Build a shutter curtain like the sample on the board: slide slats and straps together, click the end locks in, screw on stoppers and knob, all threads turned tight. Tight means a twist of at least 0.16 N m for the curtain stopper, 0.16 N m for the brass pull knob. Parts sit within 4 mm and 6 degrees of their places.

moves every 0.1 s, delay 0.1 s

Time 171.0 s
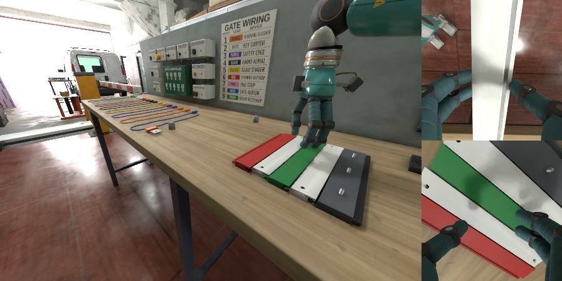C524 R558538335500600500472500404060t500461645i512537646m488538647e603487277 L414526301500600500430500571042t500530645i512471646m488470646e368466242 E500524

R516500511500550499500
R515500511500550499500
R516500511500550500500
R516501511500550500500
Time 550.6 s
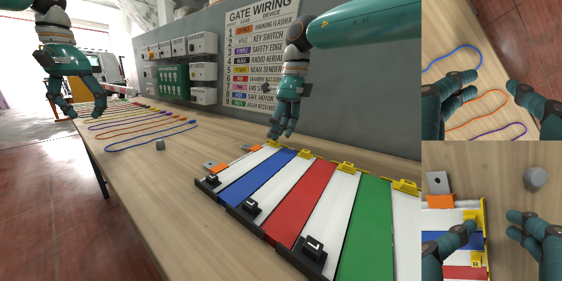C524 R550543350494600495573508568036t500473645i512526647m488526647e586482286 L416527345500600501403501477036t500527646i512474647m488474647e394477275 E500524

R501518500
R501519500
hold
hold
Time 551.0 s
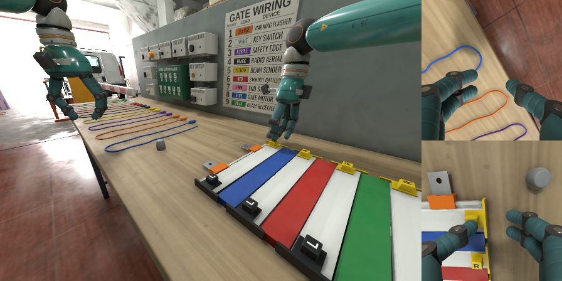C524 R550543349492600494573510568035t500474644i512526647m488526647e585483287 L416528345500600500403500477036t500527646i512474647m488474647e394477275 E500524

R502516501t500499503
R502515501
R502507501t500498503
R502497501t500496503i500502500m500502500
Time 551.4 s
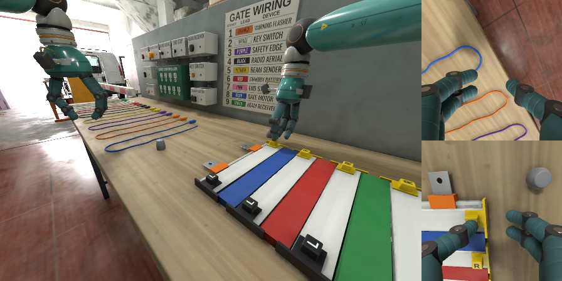C524 R550542349493600494573509568035t500473645i512526647m488526647e586482286 L416528345500600500403500477036t500527646i512474647m488474647e394477275 E500524

R502488499t500495502
R502479495502498498500
R505480483501493499500t500499499
R507489470501487499500t500501499
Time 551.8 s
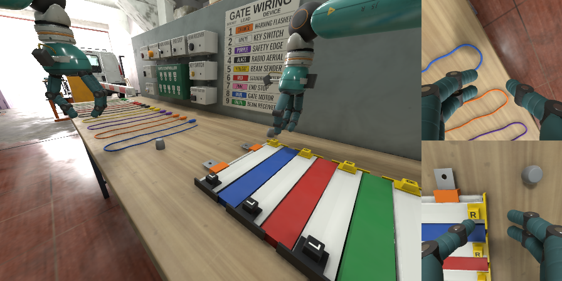C524 R551536346495600495570507571041t500469647i512528647m488528647e591479285 L416526345500600501403501477036t500527646i512474647m488474647e394477274 E500524

R511494459501482499500
R513493453501478499500
R513492449501477499500
R513491448501477500500
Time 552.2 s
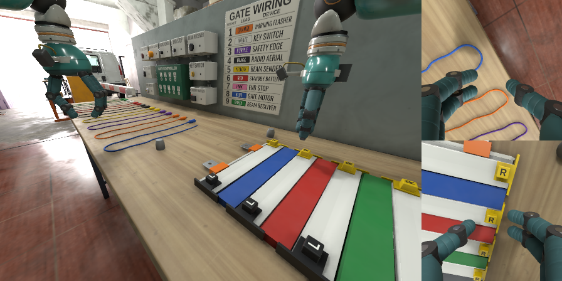C524 R556532326499600497545503589040t500470646i512528647m488528647e608476275 L416527345500600501403501477036t500527646i512474647m488474647e394477274 E500524

R514492449501477500500
R513493449500477500500
R512493451500478500500
R511493456501480500500
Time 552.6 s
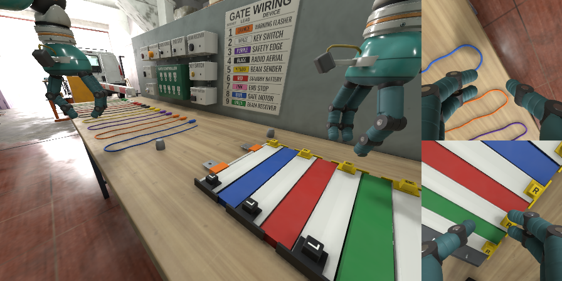C524 R562529303500600499512501599040t500470646i512528647m488528647e622472261 L416527345500600501403501477036t500527646i512474647m488474647e394477274 E500524

R509495466500485500500
R506497478500490500500
R503499489499495500500
hold
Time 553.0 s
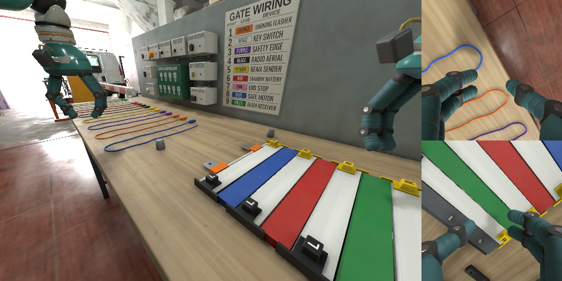C524 R565527292500600500496500600040t500470646i512528647m488528647e628469254 L416527345500600501403501477036t500527646i512474647m488474647e394477274 E500524

hold
R500500501500500500500
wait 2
B500500497
B501499489
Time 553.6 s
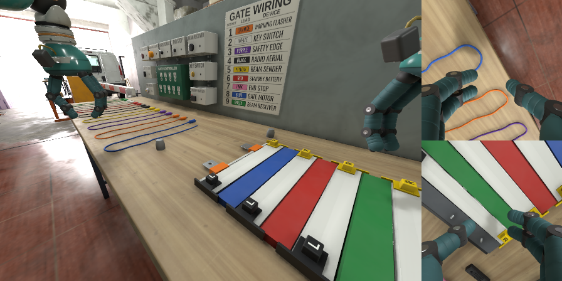C524 R565527293500600500496500600040t500470646i512528647m488528647e628469254 L416527345500600501403500477036t500527646i512474647m488474647e394477274 E500524

B502499478
B503499467
B504498456
B505497446
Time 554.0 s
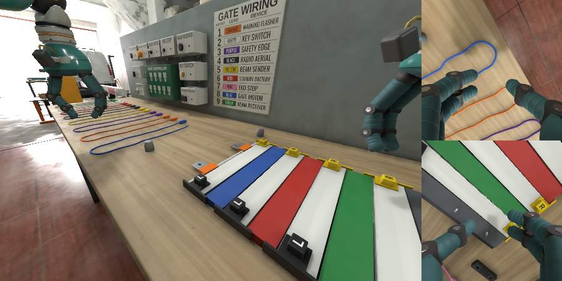C524 R565527293500600500496500600040t500470646i512528647m488528647e628469254 L416527345500600501403501477036t500527646i512474647m488474647e394477274 E500524

B505497438
B505497433
B506497428
B507496425
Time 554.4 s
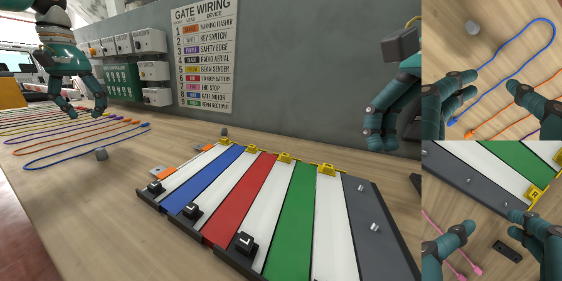C524 R565527293500600500496500600040t500470646i512528647m488528647e629469251 L416527345500600500403500477036t500527646i512474647m488474647e396477278 E500524

B507496423
B506496424
B506497426
B506497431
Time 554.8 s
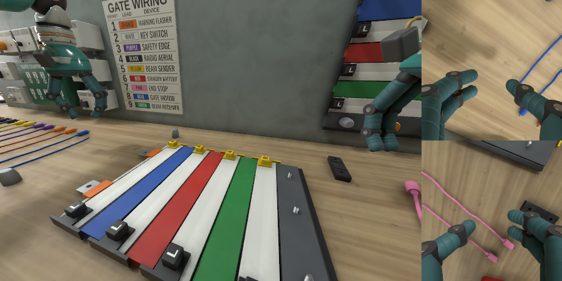C524 R565527293500600500496500600040t500470646i512528647m488528647e629469251 L416527345500600500403500477036t500527646i512474647m488474647e396477278 E500524

L499500500500500500500 B505497437
L500501500 B505497445
B504498452
B503498462
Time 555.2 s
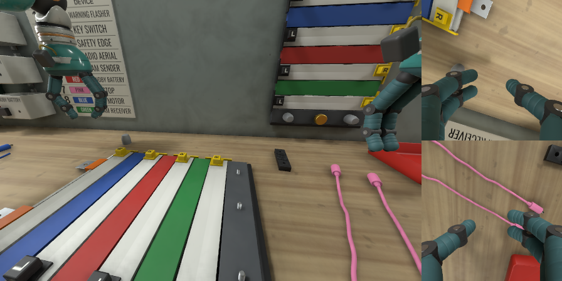C524 R565527293500600500496500600040t500470646i512528647m488528647e627469254 L416527345500600500403500477036t500527646i512474647m488474647e394477274 E500524

B502499473
B501499485
R499500500
hold
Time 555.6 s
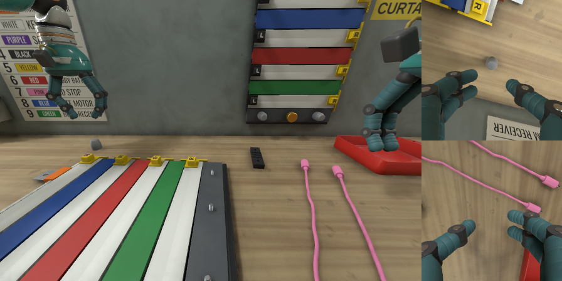C524 R565527293500600500496500600040t500470646i512528647m488528647e627469254 L416527345500600500403500477036t500527646i512474647m488474647e394477274 E500524

hold
hold
hold
L500509500
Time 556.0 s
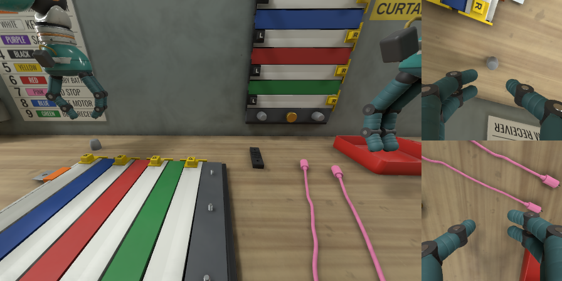C524 R565527293500600500496500600040t500470646i512528647m488528647e627469254 L416527345500600500403500477036t500527646i512474647m488474647e394477274 E500524

L499518499
L498526498
L498527499
L498524499
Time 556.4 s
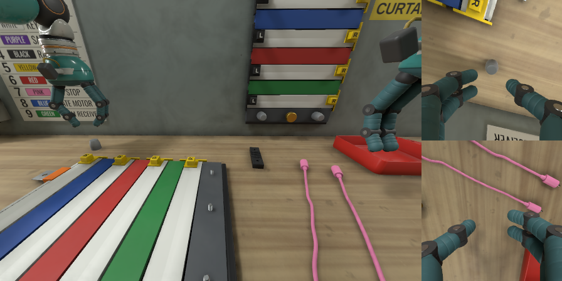C524 R565527293500600500496500600040t500470646i512528647m488528647e627469254 L416536344500600500403500477036t500527646i512474647m488474647e393482273 E500524

L499518500
L500516500
L501515500
L501513500
